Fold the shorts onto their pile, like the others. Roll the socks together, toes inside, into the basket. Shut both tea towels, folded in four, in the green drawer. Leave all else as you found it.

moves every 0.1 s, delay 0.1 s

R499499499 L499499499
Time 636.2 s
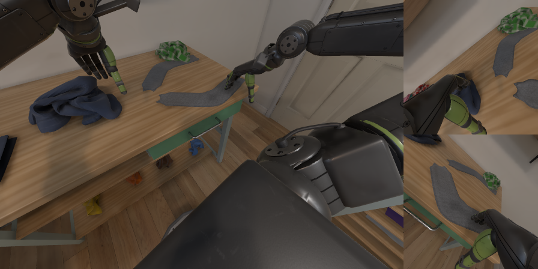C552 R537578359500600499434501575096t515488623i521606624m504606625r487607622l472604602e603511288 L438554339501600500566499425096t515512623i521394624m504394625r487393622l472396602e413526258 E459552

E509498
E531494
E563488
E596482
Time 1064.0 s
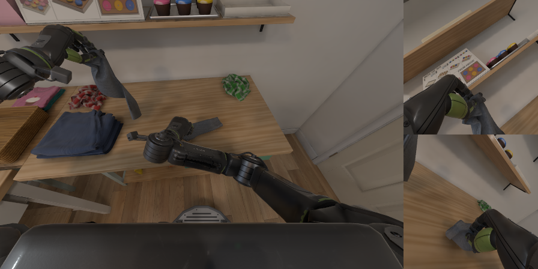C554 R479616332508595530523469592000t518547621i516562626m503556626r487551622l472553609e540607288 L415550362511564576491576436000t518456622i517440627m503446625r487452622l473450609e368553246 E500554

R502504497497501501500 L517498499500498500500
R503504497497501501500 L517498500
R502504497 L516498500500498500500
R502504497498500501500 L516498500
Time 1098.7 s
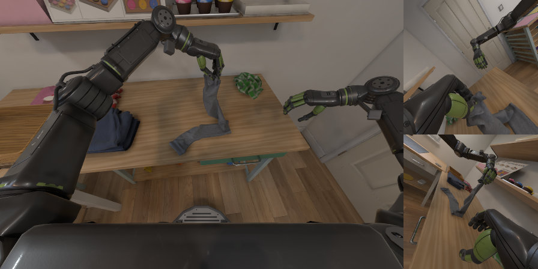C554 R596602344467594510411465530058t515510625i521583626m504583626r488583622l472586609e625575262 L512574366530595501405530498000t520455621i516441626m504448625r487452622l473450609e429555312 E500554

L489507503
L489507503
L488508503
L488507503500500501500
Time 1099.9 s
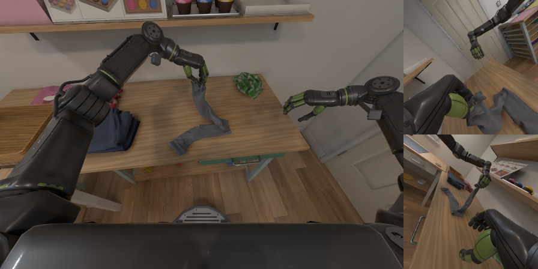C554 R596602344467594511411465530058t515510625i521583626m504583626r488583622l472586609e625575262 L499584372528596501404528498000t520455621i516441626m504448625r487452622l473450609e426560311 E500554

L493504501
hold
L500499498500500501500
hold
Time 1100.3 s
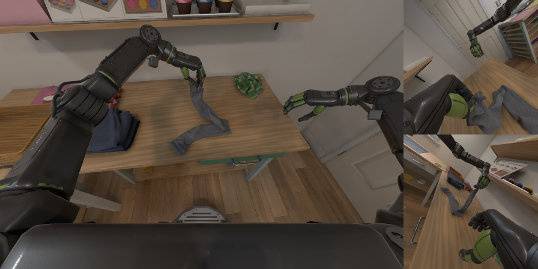C554 R596602344467594510411465530058t515510625i521583626m504583626r488583622l472586609e625575262 L497586373528596501404528497000t520455621i516441626m504448625r487452622l473450609e425560310 E500554

hold
hold
L498498499
L498499499
L495502497
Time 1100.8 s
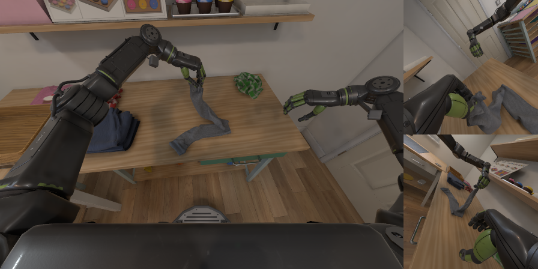C554 R596602344467594511411465530058t515510625i521583626m504583626r488583622l472586609e625575262 L496586373527596501404527497000t520455621i516441626m504448625r487452622l473450609e425559310 E500554

L492506495
L490508495500499500500
L489508495
L490507495500499501500
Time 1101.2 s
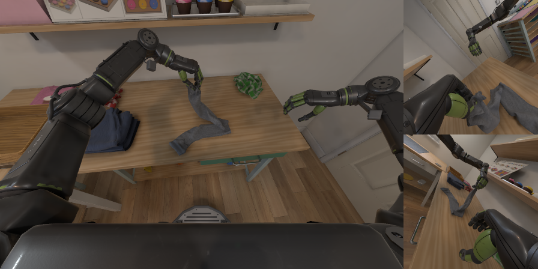C554 R596602344467594511411465530058t515510625i521583626m504583626r488583622l472586609e625575262 L494589371527596501404527497000t520455621i516441626m504448625r487452622l473450609e422561309 E500554

L490508495
L490508495
L490508495500499500500
L490507495
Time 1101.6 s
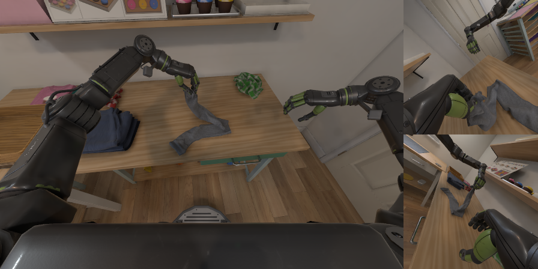C554 R596602344467594510411465530058t515510625i521583626m504583626r488583622l472586609e625575262 L490593370526597501403526496000t520455621i516441626m504448625r487452622l473450609e418564307 E500554

L490508495500499501500
L489508495
L490508495
L491508495500499501500
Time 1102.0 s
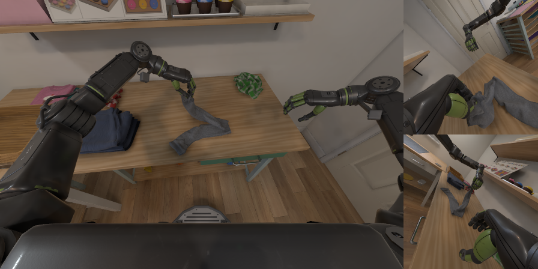C554 R596602344467594511411465530058t515510625i521583626m504583626r488583622l472586609e625575262 L485597368525597501403525494000t520455621i516441626m504448625r487452622l473450609e413567305 E500554

L492508495500498501500
L492508495500497501500
L492509495500497501500
L492509495500497501500e492502495
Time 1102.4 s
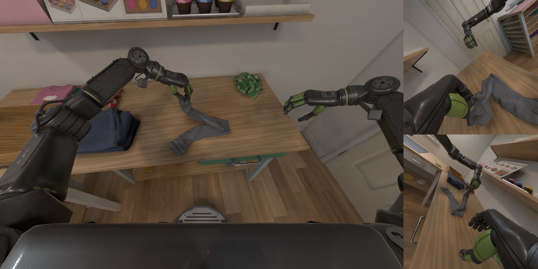C554 R596602344467594510411465530058t515510625i521583626m504583626r488583622l472586609e625575262 L482601367523597502403523491000t520455621i516441626m504448625r487452622l473450609e411569303 E500554

L492509496500497501500e493501496
L492509496500497500500
L492509496500497500500
L492509495499497501500
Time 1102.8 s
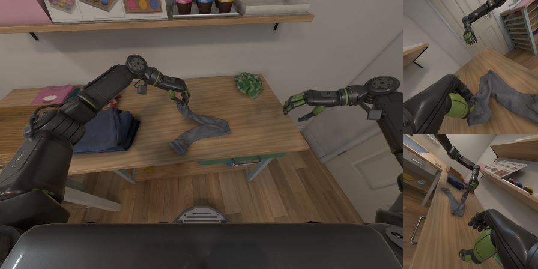C554 R596602344467594511411465530058t515510625i521583626m504583626r488583622l472586609e625575262 L479605365522597503403522487000t520455621i516441626m504448625r487452622l473450609e407570301 E500554

L493508495500497501500
L494507492500496501500
L495506489500495501500
L495506487500494501500
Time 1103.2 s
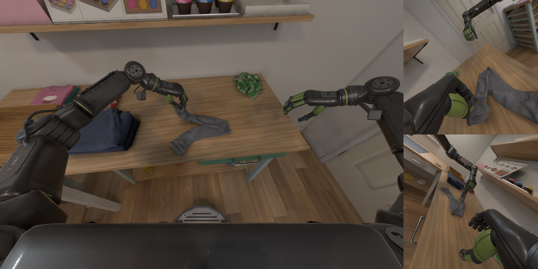C554 R596602344467594510411465530058t515510625i521583626m504583626r488583622l472586609e625575262 L477609363520598504404521482000t520455621i516441626m504448625r487452622l473450609e403572298 E500554

L496506487500494501500
L496506487499494501500
L496505488499494501500
L495505488500495501500
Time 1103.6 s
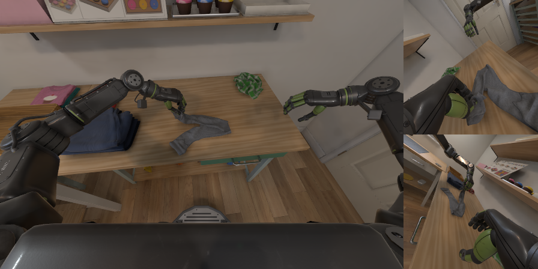C554 R596602344467594511411465530058t515510625i521583626m504583626r488583622l472586609e625575263 L475612358518598505406519473000t520455621i516441626m504448625r487452622l473450609e397573293 E500554

L496505488500495501500
L497503492
hold
hold
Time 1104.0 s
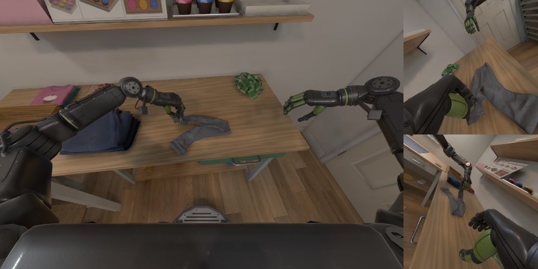C554 R596602345467594511411465530058t515510625i521583626m504583626r488583622l472586609e625575263 L474614354517598506407518468000t520455621i516441626m504448625r487452622l473450609e394573290 E500554

hold
hold
hold
L499501493500497500500e496496498
L499502488500494501500
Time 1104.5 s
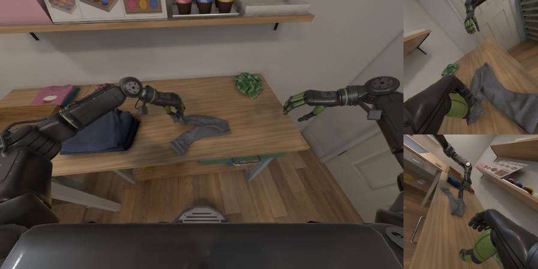C554 R596602344467594511411465530058t515510625i521583626m504583626r488583622l472586609e625575263 L474614354517598506407518468000t520455621i516441626m504448625r487452622l473450609e394573290 E500554

L499502485500493501500
L499502485500493501500
L500503486499494501500
L500503486499494501500
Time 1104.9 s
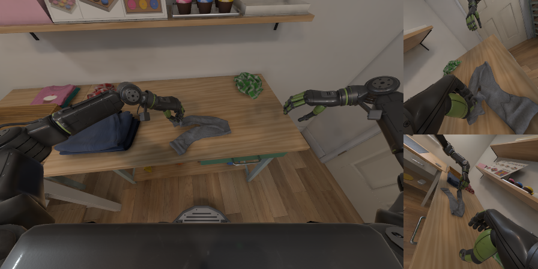C554 R596602344467594511411465530058t515510625i521583626m504583626r488583622l472586609e625575263 L474615349515599507410516459000t520455621i516441626m504448625r487452622l473450609e390571287 E500554

L500503486500493501500
L499502486500493500500
L499502486499494500500
L499503486499494501500
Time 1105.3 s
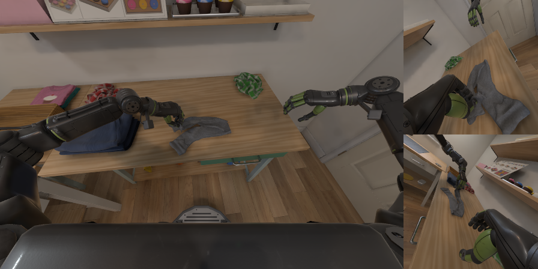C554 R596602345467594510411465530058t515510625i521583626m504583626r488583622l472586609e625575263 L474617344513599508415515450000t520455621i516441626m504448625r487452622l473450609e387571284 E500554

L501503486500494501500
L502502486500494501500
L502502487499494501500
L502502487499494501500
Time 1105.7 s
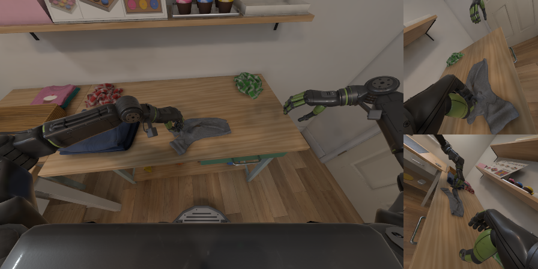C554 R596602345467594510411465530058t515510625i521583626m504583626r488583622l472586609e625575263 L475618338511599508419513443000t520455621i516441626m504448625r487452622l473450609e385572281 E500554

L502502487500494501500
L502502487500494500500e499501498
L502502487499494500500
L503501487499494501500
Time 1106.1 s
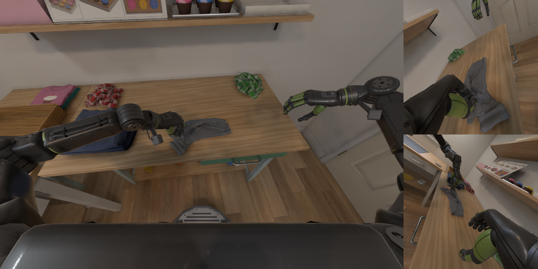C554 R596602345467594510411465530058t515510625i521583626m504583626r488583622l472586609e625575263 L476620333509599508425512435000t520455621i516441626m504448625r487452622l473450609e385573280 E500554

L503502486499494501500
L502502488500494500500
L501501492
L500499496500499500500
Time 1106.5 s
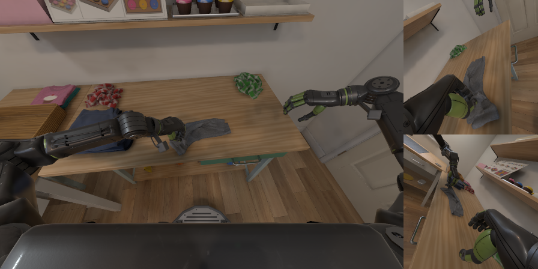C554 R596602345467594510411465530058t515510625i521583626m504583626r488583622l472586609e625575263 L477621327508599508431511428000t520455621i516441626m504448625r487452622l473450609e385575279 E500554

L499499499
hold
L499499500
L498494501501502500500
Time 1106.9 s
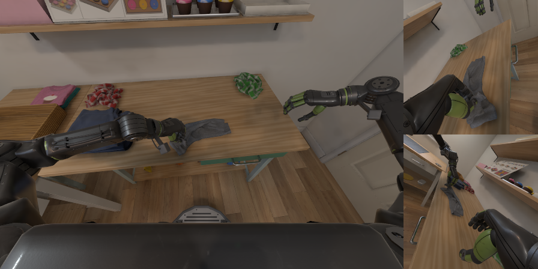C554 R596602345467594510411465530058t515510625i521583626m504583626r488583622l472586609e625575263 L478621327507599508431510428000t520455621i516441626m504448625r487452622l473450609e385575280 E500554

L498490502501503499500
L497488502501504499500
L497488502501504499500
L497487503501504499500
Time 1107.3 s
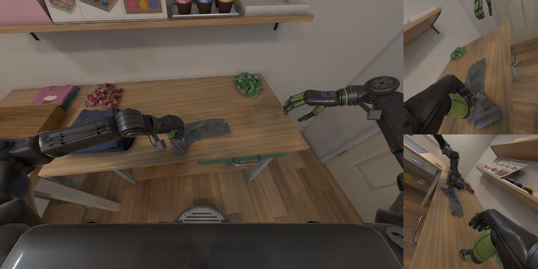C554 R596602345467594511411465530058t515510625i521583626m504583626r488583622l472586609e625575263 L477617328509599509428512431000t520455621i516441626m504448625r487452622l473450609e384573279 E500554

L498487503501504499500
L498488503500504499500
L497488502500504499500
L497488502501504499500
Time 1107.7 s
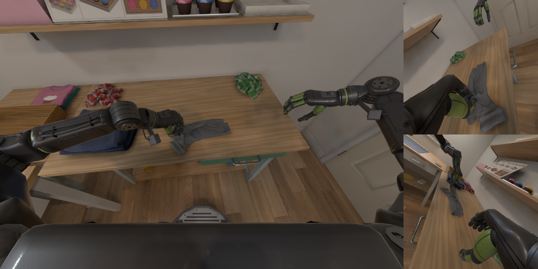C554 R596602345467594510411465530058t515510625i521583626m504583626r488583622l472586609e625575263 L476612330511599508424513436000t520455621i516441626m504448625r487452622l473450609e383570279 E500554

L497487502501505499500
L497486502501505499500
L497486501501505499500
L496487501501504499500
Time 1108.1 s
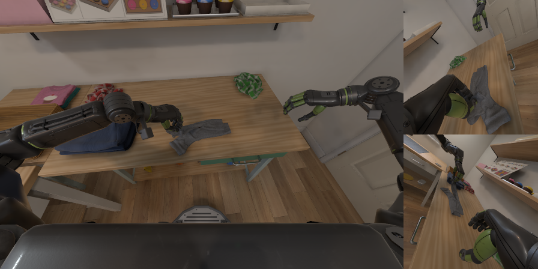C554 R596602345467594511411465530058t515510625i521583626m504583626r488583622l472586609e625575263 L476607331512599509420515442000t521455621i516441626m504448625r487452622l473450609e382567279 E500554

L496488501501504499500
L498492501
L499496500500501499500
hold
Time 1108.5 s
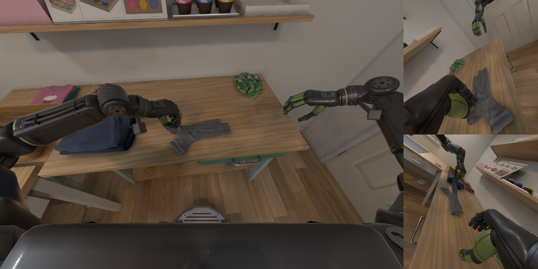C554 R596602345467594511411465530058t515510625i521583626m504583626r488583622l472586609e625575263 L475603332514599510418517446000t521455621i516441626m504448625r487452622l473450609e381565279 E500554

hold
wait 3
L499503496500498501500
L498507494499497502500
L497509493498497502500
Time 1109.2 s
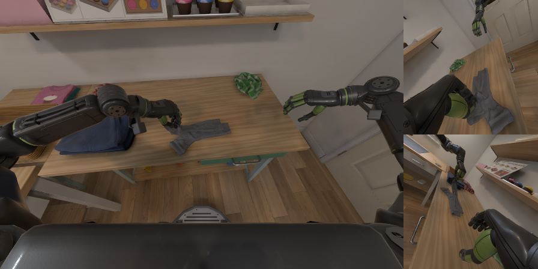C554 R596602345467594511411465530058t515510625i521583626m504583626r488583622l472586609e625575263 L475603332514599509418517445000t521455621i516441626m504448625r487452622l473450609e381565278 E500554

L496509493498496502500
L497510493499496502500
L497509493499496502500
L497509494498496502500e499498500
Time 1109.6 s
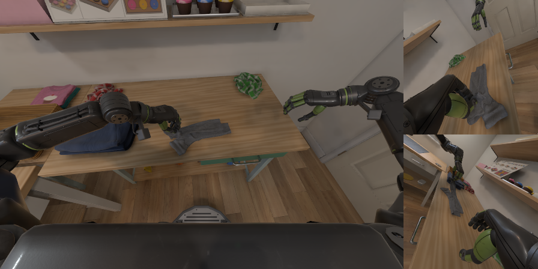C554 R596602345467594511411465530058t515510625i521583626m504583626r488583622l472586609e625575263 L474608329510599508421513440000t521455621i516441626m504448625r487452622l473450609e381567278 E500554

L497509494498496503500e500499501
L497509494499497503500
L497509493499497502500
L498509496498497502500
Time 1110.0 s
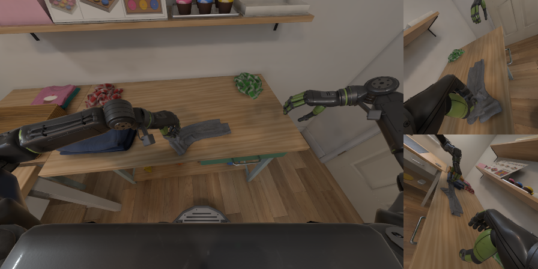C554 R596603345467594511411465530058t515510625i521583626m504583626r488583622l472586609e625575263 L473612327506600506424508436000t520455621i516441626m504448625r487452622l473450609e381567278 E500554

L499510498497498503500
L499511500497499504500
L499511501497499504500
L499510500497499503500
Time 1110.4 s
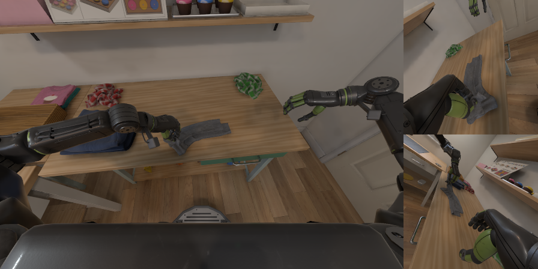C554 R596603345467594511411465530058t515510625i521583626m504583626r488583622l472586609e625575263 L472617326501600502426502433000t520455621i516441626m504448625r487452622l473450609e383569279 E500554

L499510500497499503500
L499511500497499503500
L500511500497499503500
L501510502497500504500
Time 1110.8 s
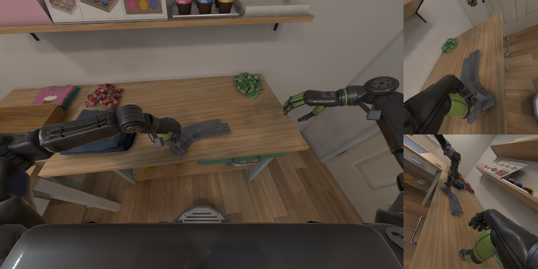C554 R596603345467594511411465530058t515510625i521583626m504583626r488583622l472586609e625575263 L472623326496600497427495432000t521455621i516441626m504448625r487452622l473450609e386571282 E500554

L502509503496501505500
L504508504496501505500
L504508504496501504500
L503509504496502504500
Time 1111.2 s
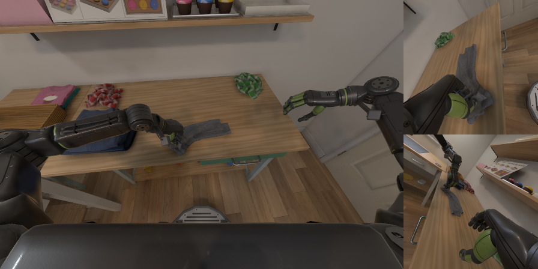C554 R596603345467594511411465530058t515510625i521583626m504583626r488583622l472586609e625575263 L473627327490599491427487433000t521455621i516441626m504448625r487452622l473450609e389572286 E500554

L503509504496502504500
L502505502
L500501500500500501500
L499499499
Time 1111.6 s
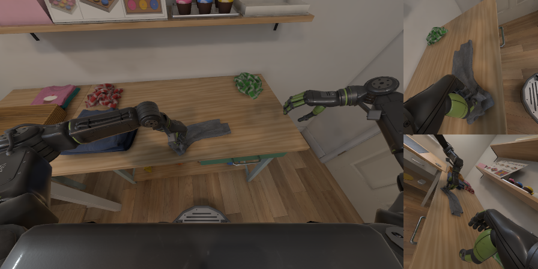C554 R596603345467594510411465530058t515510625i521583626m504583626r488583622l472586609e625575263 L474630329484598486426479436000t521455621i516441626m504448625r487452622l473450609e393573290 E500554

hold
hold
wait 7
L500499500
L502500502
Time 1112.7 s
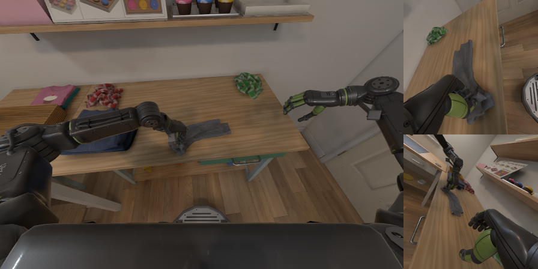C554 R596603345467594511411465530058t515510625i521583626m504583626r488583622l472586609e625575263 L474630329484598487426479436000t521455621i516441626m504448625r487452622l473450609e394573290 E500554

L503500503
L503499503
L503499502500499500500
L502499502
